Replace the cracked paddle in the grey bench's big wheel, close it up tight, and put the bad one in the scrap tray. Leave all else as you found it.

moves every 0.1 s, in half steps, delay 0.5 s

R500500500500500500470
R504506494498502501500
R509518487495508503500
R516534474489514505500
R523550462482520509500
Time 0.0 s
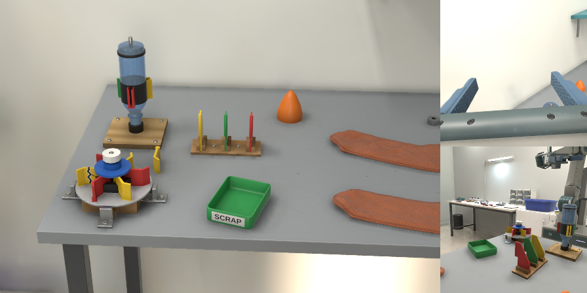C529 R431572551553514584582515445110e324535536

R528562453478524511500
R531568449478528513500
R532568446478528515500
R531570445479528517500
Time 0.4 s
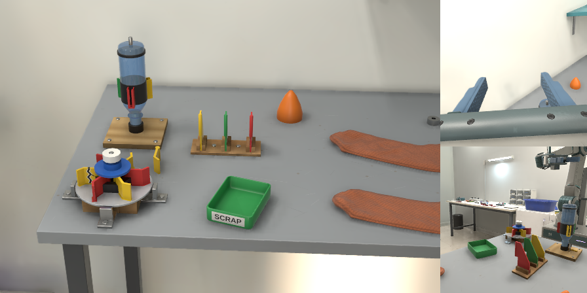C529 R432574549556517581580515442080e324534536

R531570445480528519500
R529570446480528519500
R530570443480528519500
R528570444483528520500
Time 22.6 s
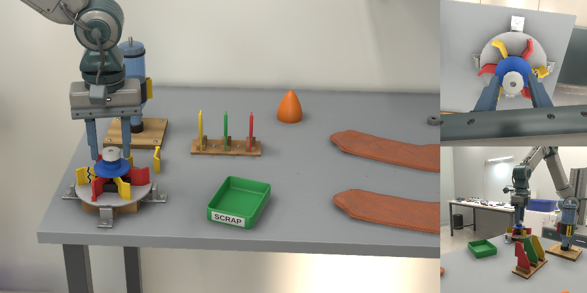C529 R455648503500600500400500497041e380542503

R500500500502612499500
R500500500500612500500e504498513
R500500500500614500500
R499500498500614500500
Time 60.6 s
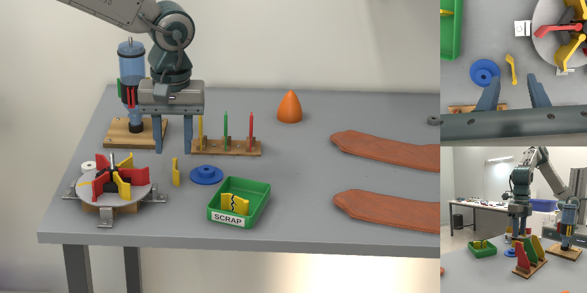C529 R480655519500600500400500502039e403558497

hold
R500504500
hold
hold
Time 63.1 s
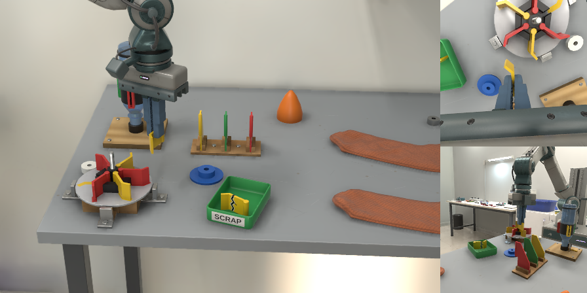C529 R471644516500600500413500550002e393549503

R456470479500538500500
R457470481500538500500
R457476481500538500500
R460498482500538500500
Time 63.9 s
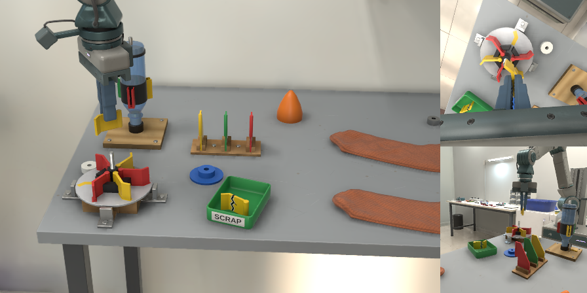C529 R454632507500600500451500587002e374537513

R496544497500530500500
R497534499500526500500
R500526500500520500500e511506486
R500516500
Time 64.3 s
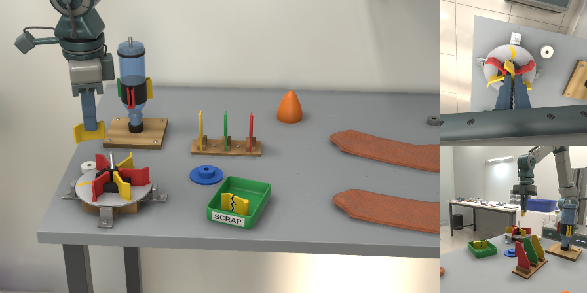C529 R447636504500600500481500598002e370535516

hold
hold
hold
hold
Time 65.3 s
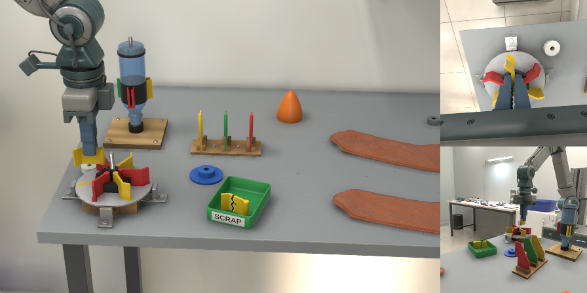C529 R446646504500600500505500600002e374537512

R500512500
R499512498
R499512498
R500510500
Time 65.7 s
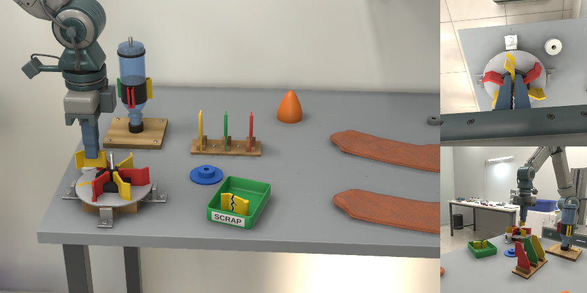C529 R447648504500600500505500600002e376538512

R501510502
R500512500
R500512500
R500512500
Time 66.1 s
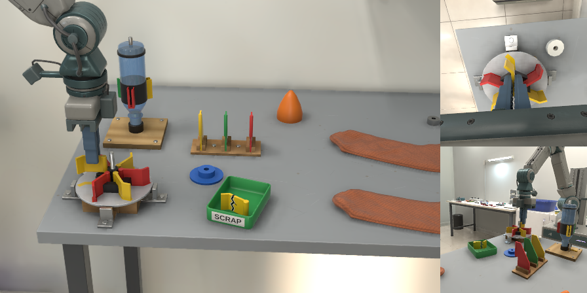C529 R447650504500600500505500600002e377539510

R500512500
R500510500
R500510500
R500510500
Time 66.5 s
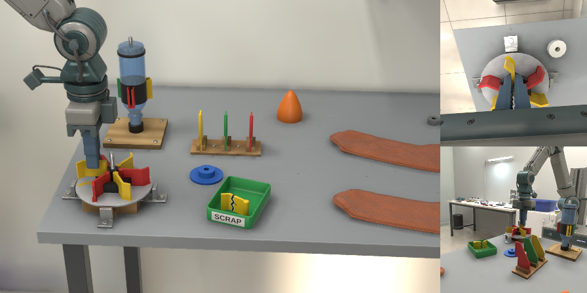C529 R447653504500600500505500600002e378539510

hold
R500500500
hold
hold
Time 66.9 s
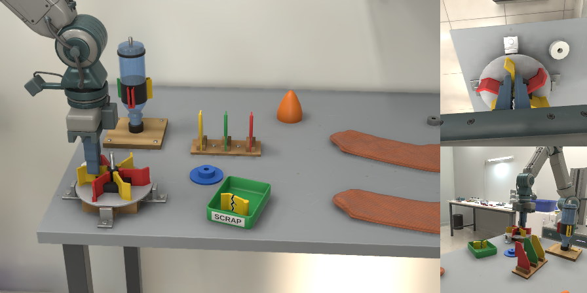C529 R447655504500600500505500600002e380540509

hold
hold
hold
R500500500500500500517
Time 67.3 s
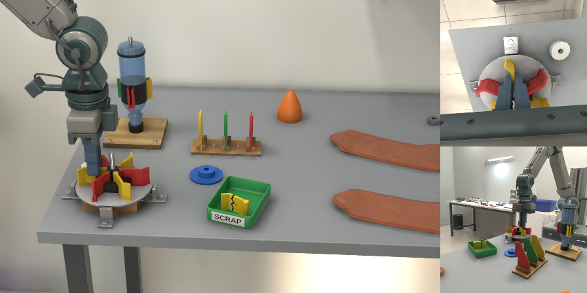C529 R447656504500600500505500600002e380540508

hold
hold
hold
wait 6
R500490500
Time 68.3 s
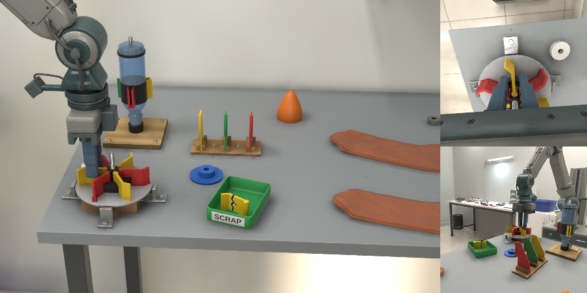C529 R447656504500600500505500600019e380540509

R500476500
R500462500502490499500
R500456500502478499500
R498456501500468500500
R500460500498458501500
R500474500500432500500
R499492498500404500500
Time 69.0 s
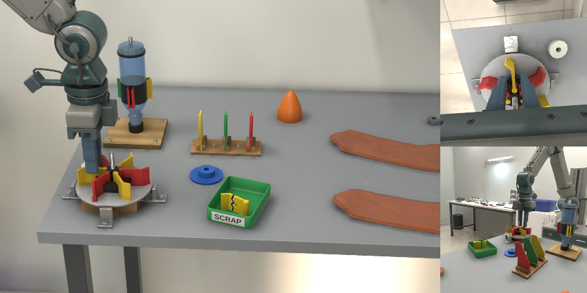C529 R447653504500600500504500600019e379539509

R499500498500390500500
R500500500498386501500e496506473
R500500500498386501500
R500500500500386500500
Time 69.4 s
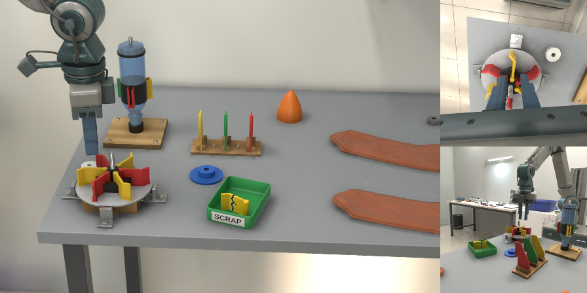C529 R447644504500600500477500597019e374537512

R500500500501388502500
R500500500500388500500
R502500499500386500500
R500500500500386500500e493516454
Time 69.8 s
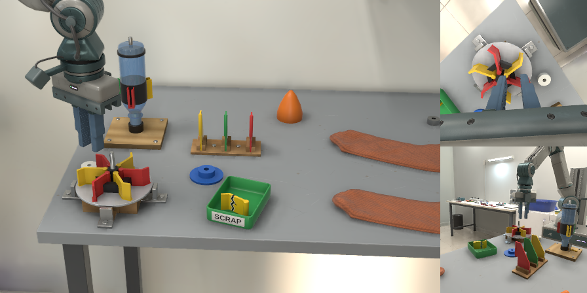C529 R447643504500600500414500551019e372538509

R500500500500388500500
R502498499500394500500
R504490500496428497500
R513482503496466493500
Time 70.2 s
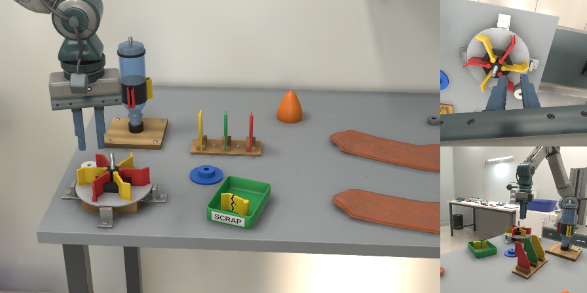C529 R447644504500600500404500470019e371539502

R532482511496480488500
R555488517495478485500
R569500522493476481500
R573508526494474479530
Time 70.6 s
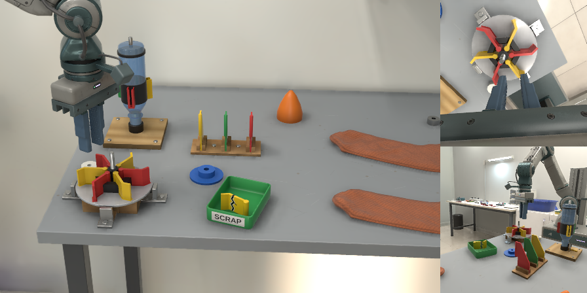C529 R447643504500600500453500412019e370543493

R575512525496472478500
R575512525497472479500
R574510528497472479500
R574510528497472477500
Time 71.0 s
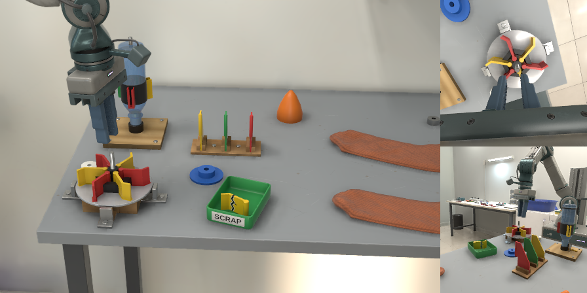C529 R455640506510599497470500405019e370543492

R574512528500472478500
R573512526500472478500
R571520525502472477500
R563528524505470478500
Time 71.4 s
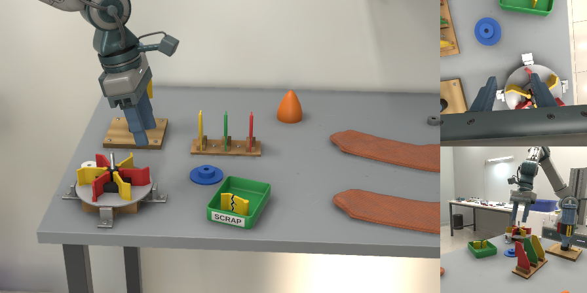C529 R471643512525597498490500400049e379547490

R547542519504472480500
R530550512505476482500
R513542509504482485500
R504530503504488489500
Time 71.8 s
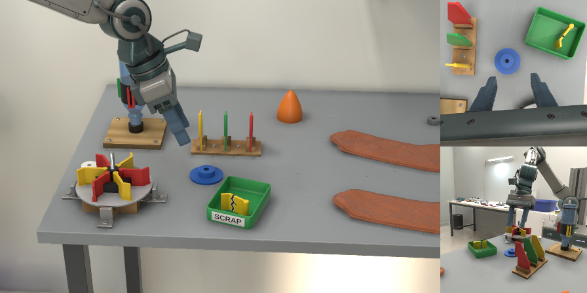C529 R487645518541591504511500401049e387553487

R499514503
R500506500
hold
hold
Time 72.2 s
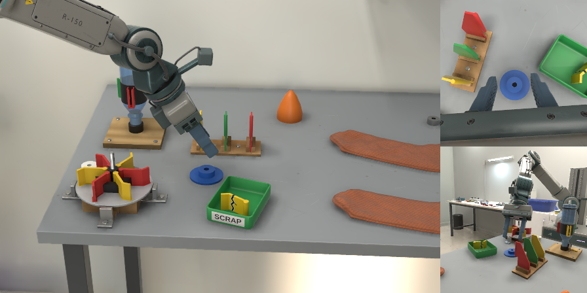C529 R496654522551585516530500405049e395562481

R500510500
R500520500
R500528500
R499530498
R500528500e513508503
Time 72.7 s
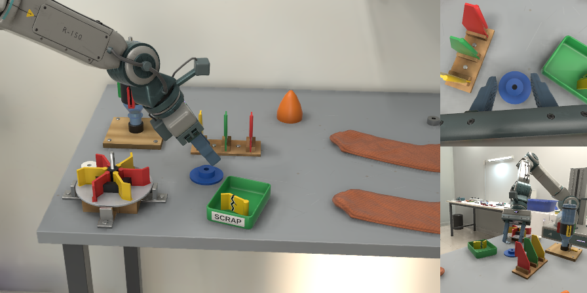C529 R496657522553583519534500406049e395564479

R499522503e510508502
R498512501
hold
R500500500
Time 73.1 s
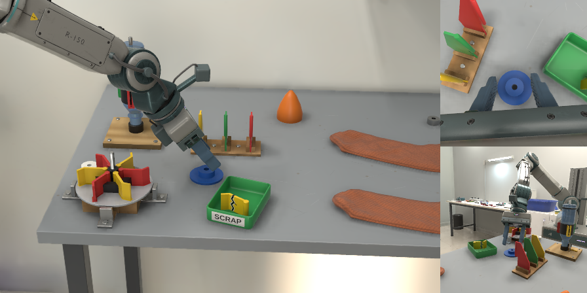C529 R496661522553583519533500406049e397565480

hold
R500500500500500500460
R500500500500500500460
R500500500500500500462
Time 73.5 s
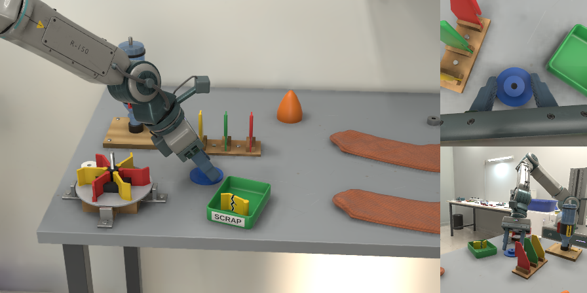C529 R496665522553583519534500406049e399566481

hold
hold
hold
R500486500500502500500
R499470498500506500500
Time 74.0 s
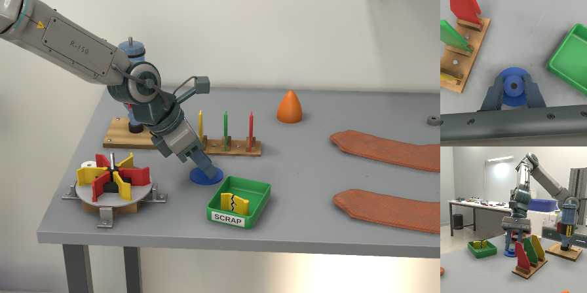C529 R496666522553583519533500406029e399566481

R497452495500518500500
R492444493498528501500
R479440490498534501500
R467444483500538500500
R454454474500538500500
R443466470500538500500
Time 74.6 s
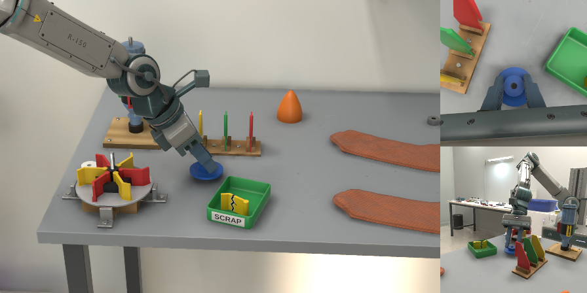C529 R496663522553583518532500405029e398565481

R438472468500540500500
R436474469500540500500
R436476469500540500500
R435476468498538501500
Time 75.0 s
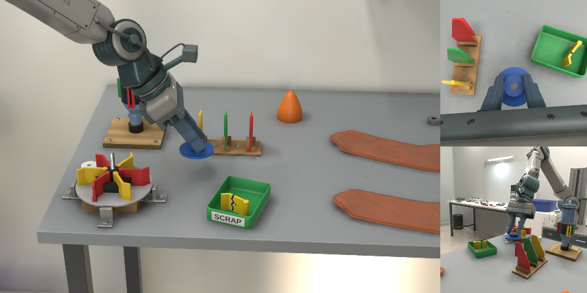C529 R491649519556583503505500400029e391551494

R433474468498538501500
R433476468500540500500
R436484469500538500500
R444494472501534502500
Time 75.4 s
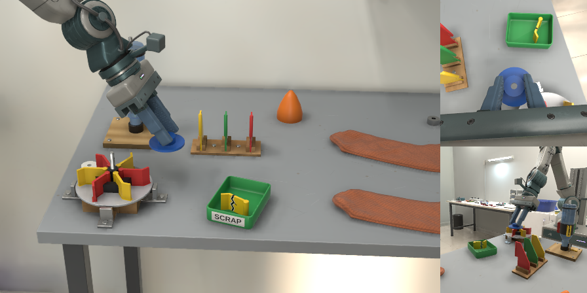C529 R478643512555583487476501403029e379540508

R462508481501526502500
R481518489500518500500
R494514496
hold
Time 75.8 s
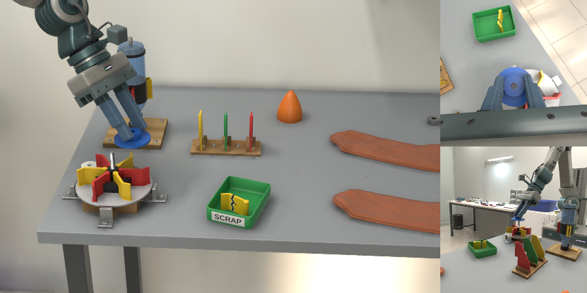C529 R465639506550583473452500412029e368534520

hold
hold
hold
R500504500
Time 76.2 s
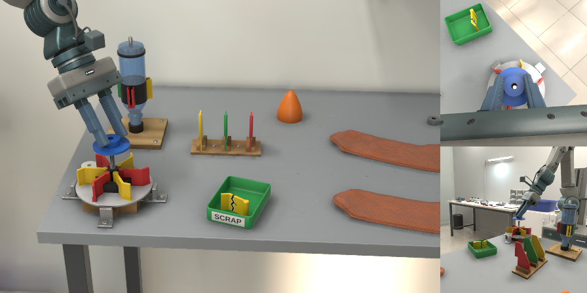C529 R457640502543583464435500424029e365533524

R500510500500502500500
R500512500
R500510500
R500510500
R501510502
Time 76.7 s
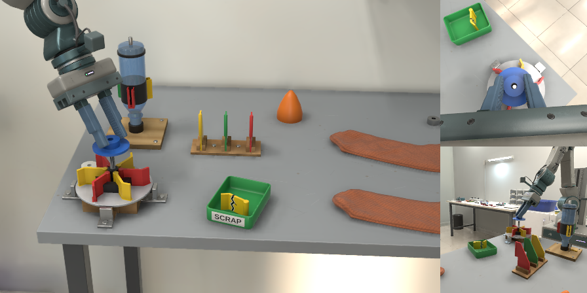C529 R456640502543583464435500424029e365533524

R501510502
R500510500
R499512498
R500512500
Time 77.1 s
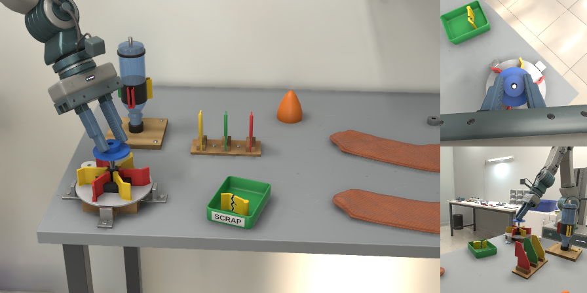C529 R456643502542583463434500425029e367534522

R500510500
R500510500
R500510500
R500510500
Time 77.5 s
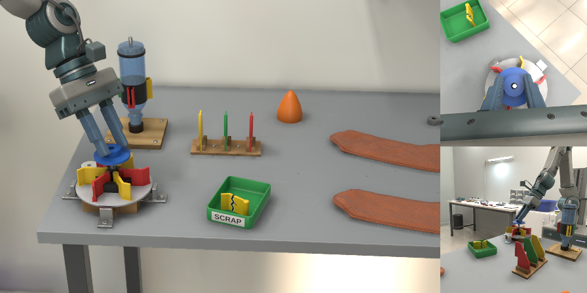C529 R456645502542583463434500425029e369534521

R500510500
R500512500
R500512500
R500510500
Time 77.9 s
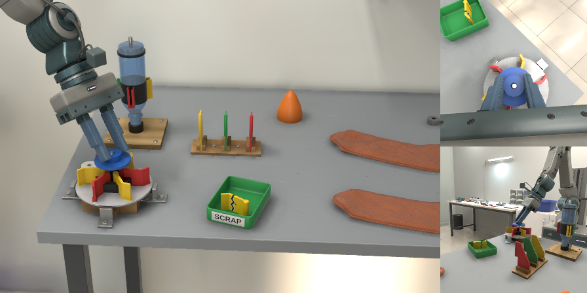C529 R456647502542583463434500424029e370535520

R500510500
R500510500
R500500500
hold
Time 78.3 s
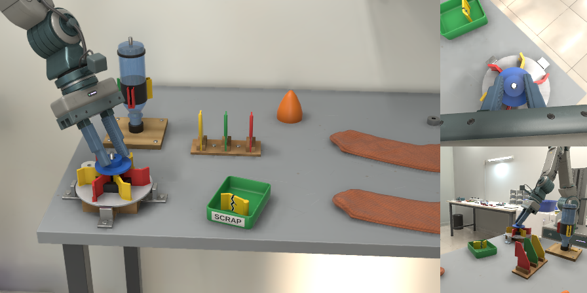C529 R456650502542583463434500425029e372536519

hold
hold
hold
hold
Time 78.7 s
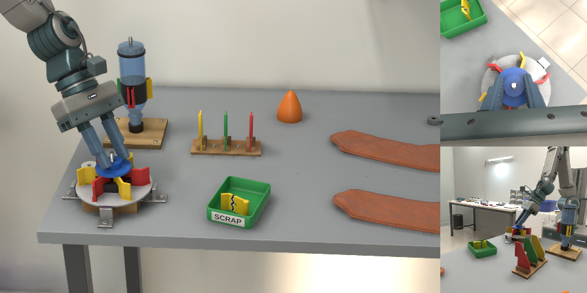C529 R456651502543583463434500425029e374536518

R500500500500500500513
hold
hold
hold
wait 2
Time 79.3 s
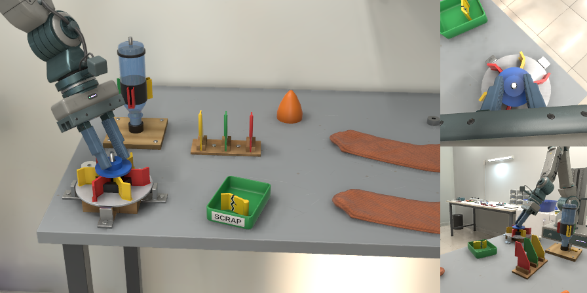C529 R456651502542583463434500425029e373536518

R500486500
R497472504
R487468515501504502500
R474476533504512504508
R459504556505518506500
R450532574505520506500
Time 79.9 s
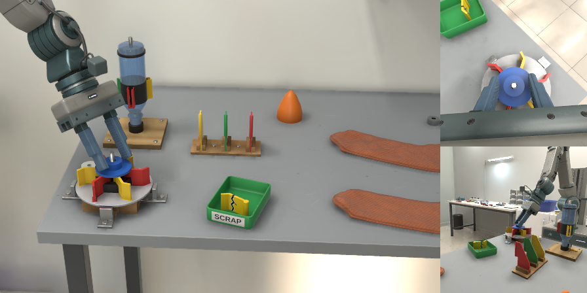C529 R456651502542583463434500424042e373536518

R450548574507520505500
R456550564507518505500
R469546542506514504500
R487538518504510503500
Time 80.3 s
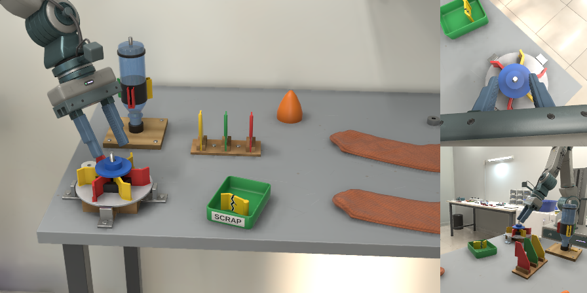C529 R454645505540584463431500427050e368534523

R496524504
hold
hold
hold
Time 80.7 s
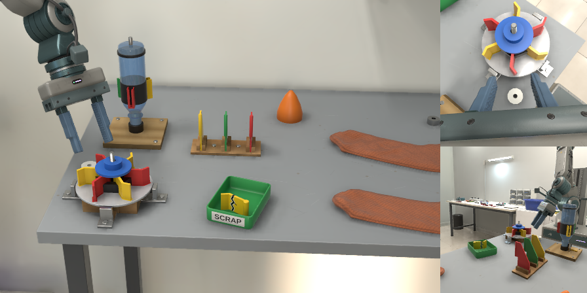C529 R444652518532587462423500437050e371535525

hold
R500508500
R500518500501500502500
R500528500
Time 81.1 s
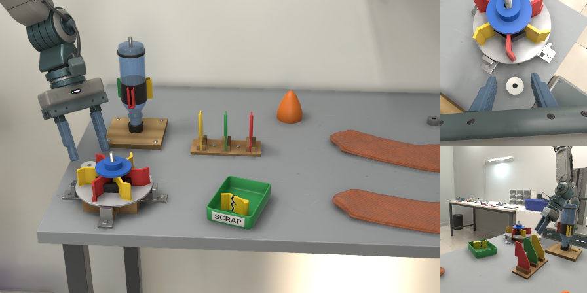C529 R441659522528588461419500441050e377536523

R500530500
R498528501
R498522501
hold
